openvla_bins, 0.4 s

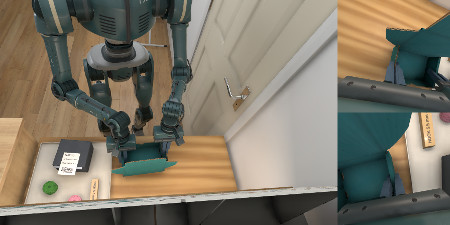R -196 198 844, -8 79 60, -97 6 -22, 9. L -16 157 823, -14 80 59, -97 3 -26, 2. Base. Camera 875, 16 -54 -83

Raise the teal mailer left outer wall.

128 128 128 128 128 128 1 128 128 128 127 127 129 38 128 128 128
